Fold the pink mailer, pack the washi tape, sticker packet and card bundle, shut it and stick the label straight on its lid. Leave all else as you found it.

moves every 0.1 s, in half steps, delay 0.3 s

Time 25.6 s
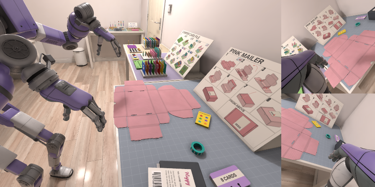C534 R459573321500600500599500487096t515488623i521606624m504606625r487607622e402546259 L457557430500600500401500513096t515512623i521394624m504394625r487393622e385551473

hold
R500494500e497508506 L500494500e497488504
R500478500e493514517 L500478500e492464511
R500460500500500498500e490506523 L500460500500500498500e490440513
R502448500e492496527 L500450500e490430513
R500444500e493490529 L500446500e492428513
R500450500e492484525 L500450500e493434509
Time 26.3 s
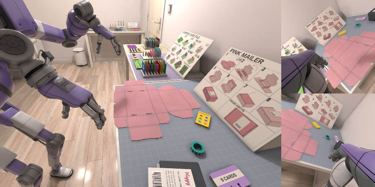C534 R460568321501600500599499487096t515488623i521606624m504606625r487607622e401547262 L457552430501600500401501513096t515512623i521394624m504394625r488393622e384543474

R500456500e488482524 L500454500e491438507
R500466500e484484526 L500464500e489442506
R498484500e478490523 L500482500e485452504
R498498502500500502500e482506522 L500496500500500502500e489470504
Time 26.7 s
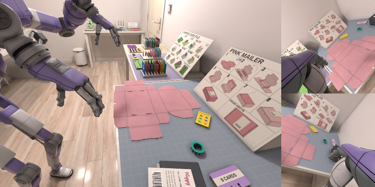C534 R460556321501600500599499487096t515488623i521606624m504606625r487607622e399544268 L457540430501600500401501513096t515512623i521394624m504394625r487393622e383528477

R500506500e492512515 L500504500e495488503
hold
hold
hold
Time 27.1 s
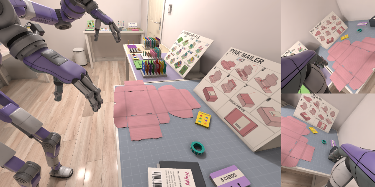C534 R459555321500600500599501487096t515488623i521606624m504606625r487607622e395544272 L457539430499600500401499513096t515512623i521394624m504394625r488393622e380521477

hold
B501503501
B503508502
B505513503
B507518505
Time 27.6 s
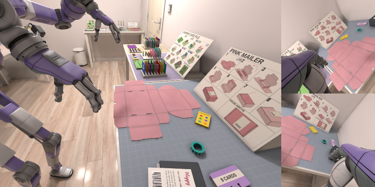C534 R459554321500600500599500487096t515488623i521606624m504606625r487607622e396544272 L457538430500600500401500513096t515512623i521394624m504394625r488393622e381521478

B508522506
B509527507
B511530508
B512532509
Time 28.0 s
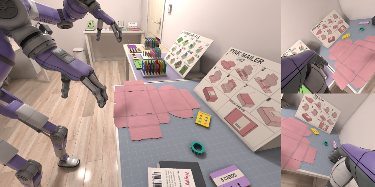C534 R463554328500600500599500489096t515488623i521606624m504606625r487607622e400544280 L460538437500600500401500511096t515512623i521394624m504394625r487393622e383521485

B513534509
B513536509
B513537510
B513537510
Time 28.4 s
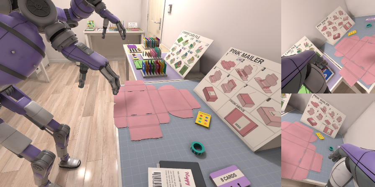C534 R470554344500600500600500491096t515488623i521606624m504606625r487607622e409544295 L464539454500600500400500509096t515512623i521394624m504394625r487393622e386521500

B513536510
B512534509
B511531509
B510528508
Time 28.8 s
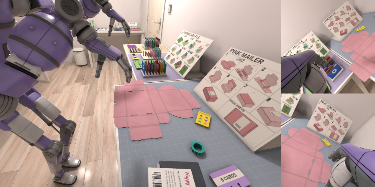C534 R478554364500600500600500494096t515488623i521606624m504606625r487607622e419544313 L469538473500600500400500506096t515512623i521394624m504394625r487393622e390521517

B509524506
B508521505
B506516504
B504511503
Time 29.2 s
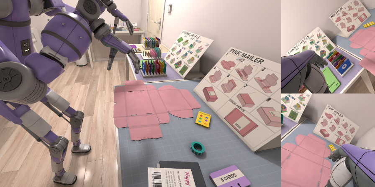C534 R485554380500600500600500497096t515488623i521606624m504606625r487607622e426544327 L472538489500600500400500503096t515512623i521394624m504394625r487393622e392521530

B502506502
hold
hold
E499500
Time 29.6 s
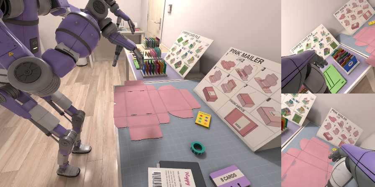C534 R488554388500600500600500498096t515488623i521606624m504606625r487607622e429544333 L474539497500600500400500502096t515512623i521394624m504394625r487393622e393521536

E484504
E456511
E425518
E407522
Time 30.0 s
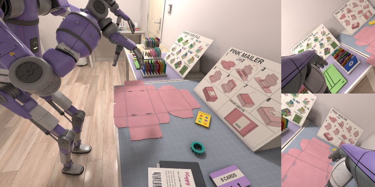C534 R488554388500600500600500498096t515488623i521606624m504606625r487607622e429544333 L474538496500600500400500502096t515512623i521394624m504394625r487393622e393521535

E410521
E433516
hold
hold
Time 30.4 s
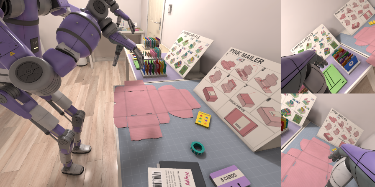C534 R488554388500600500600500498096t515488623i521606624m504606625r487607622e429544333 L474538496500600500400500502096t515512623i521394624m504394625r487393622e393521535

hold
hold
hold
hold
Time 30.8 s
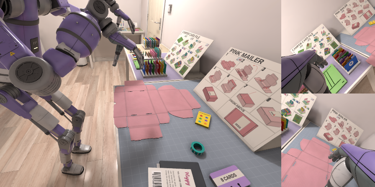C534 R488554388500600500600500498096t515488623i521606624m504606625r487607622e429544333 L474538496500600500400500502096t515512623i521394624m504394625r487393622e393521535

hold
Lt500501500i500498500
Lt500508497i500491496m500495498r500498499
Lt499515492i500485492m500486492r500491495
Lt502520487i500481487m500484489r500485490
Lt502516487i500483486m500486489r500483488
Lt502509491m500491492r500489492
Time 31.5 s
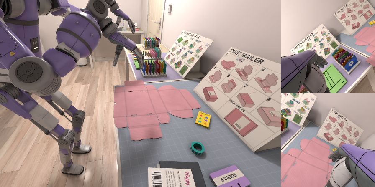C534 R488554388500600500600500498096t515488623i521606624m504606625r487607622e429544333 L474538496500600500400500502096t515520620i521388621m504388622r487390620e393521535

Lt499504496m500492494r500492494
Lt498501498i500498498m500495496r500495495
hold
Rt507504501i500503499m500501500
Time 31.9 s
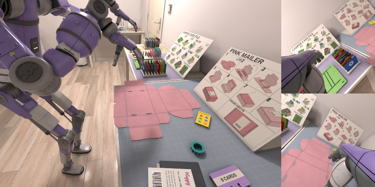C534 R488554388500600500600500498096t515488623i521606624m504606625r487607622e429544333 L474538496500600500400500502096t517536607i521371608m504372610r487373608e393521535

Rt537527501i501509496m500509499r500504499
Rt557557487i503525486m500522495r499513495
Rt548581466i505530479m500538483r497528485
Rt508585454i504527478m500534480r496530480
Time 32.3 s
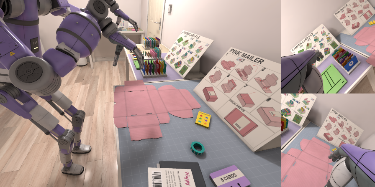C534 R488554388500600500600500498096t529496625i521609623m504609625r487608621e429544333 L474538496500600500400500502096t515536606i521370607m504369608r487370604e393521535

Rt485558465i503515485m501520484r496520485
Rt480528484m501508492r498509491
Rt489509496r499504495
Rt493504499 Lt500500501i500501501m500501501r500500501
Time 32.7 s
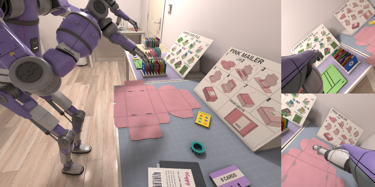C534 R488554388500600500600500498037t570593580i526639602m504650605r483641602e429544333 L474538496500600500400500502096t515536606i521370607m504369608r487370604e393521535

R508518480495496503500 L512514483499502496500t500495506i500507506m500506506r500506505
R519544448489490507500t497502498 L533536457495508489500t500489510i500512510m500512510r500512510
R525562431485488508500 L546548442492510483500t500488509i500513510m500513510r500512510
R527566424483488508500 L551552437492510481500t500490506i500513509m500513509r500512508
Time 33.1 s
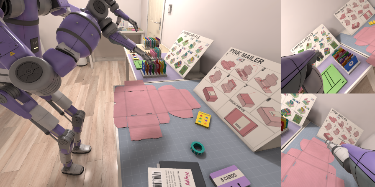C534 R488556386499600498600501499029t557603576i527640601m505653602r482644597e428544331 L475540495501600500400501503096t515535608i521372609m504371610r487371606e394522535

R526564426484488510500 L550552439494510483500i500514508m500513508r500513508
R526564426484486510500 L548554440494510483500t500496502i500507504m500506503r500511506
R526566424483486508500 L549554437494510481500t500497502i500506503m500506503r500505503
R526566426483488508500 L548550440494510481500t500495503m500503501r500502501
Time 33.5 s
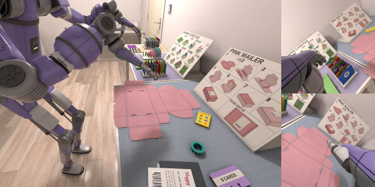C534 R494570370493599486599509508028t556604574i527640601m505653602r482645597e423543323 L486551482513599494401513510096t515522618i521389622m504388623r487387618e399534528

R526568424483488508500 L549552437492512481500t500495503i500501500m500501500r500501500
R526564426485488508500 L550554439492512483500t500492502i500506502m500504501
R526564426485488508500 L550554439494510483500t500498501i500499500m500501500
R526564426485488506500i500503496 L550552439494508483500t500492503i500502501m500502501
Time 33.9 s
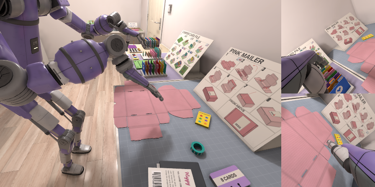C534 R499584353488595473597517516028t556604574i527640601m505653602r482645597e420542320 L497562468525596487405527517096t515516621i521395624m504393625r487393621e403547518

R518548446491492504500 L548552440492510483500t500499501i500498499m500499500
R507520478496496501500 L548552442492510483500
L548554442494508483500
L550554439494508483500
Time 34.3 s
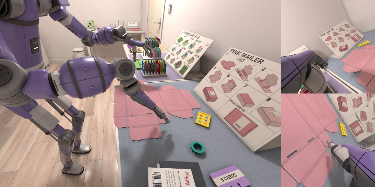C534 R504597337485592463594525522028t556604574i526640601m505653602r482645597e421542320 L509573453535591480411539523096t515509624i521397625m504395626r487394621e407556506

L550552441494508485500
L550554441494508485500
L537540456495506489500
L515516484
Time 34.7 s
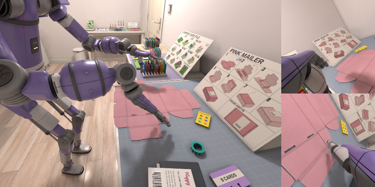C534 R504598337486591462594524523028t556604574i526640601m505653602r482645597e420542320 L520585440544585473418551527096t515512623i521399626m504395626r487394621e413560494

hold
hold
hold
hold
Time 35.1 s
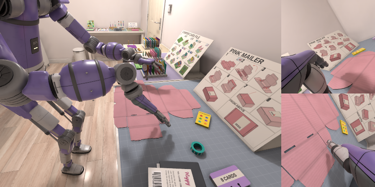C534 R504598337486591462594524523028t556604574i526640601m505653602r482645597e420542320 L525590434548583470422555528096t515512623i521399626m504395626r487394621e417560489

hold
R500500502 L502500501
hold
hold
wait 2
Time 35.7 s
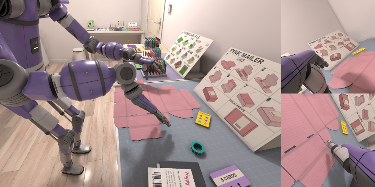C534 R504598337486591462594524523028t556604574i526640601m505653602r482645597e421542320 L525590434548583470422555528096t515512623i521399626m504395626r487394621e417560489

R500500502e495520515
Re490538529
Re490540535
Re490536537
Re493534539
Re493534543
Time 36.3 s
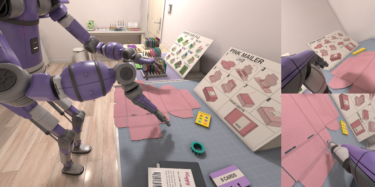C534 R504598337485591462594524523028t556604574i526640601m505653602r482645597e419549325 L525590434548583470422555528096t515512623i521399626m504395626r487394621e417560489

Re496524534
hold
R500500498
hold
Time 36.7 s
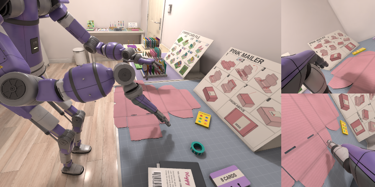C534 R504598337485592463594524523028t556604574i526640601m505653602r482645597e417555333 L525590434548583470422555528096t515512623i521399626m504395626r487394621e417560489

hold
R502504501 L500504500
R505520503 L499522502
R505536503 L499540502
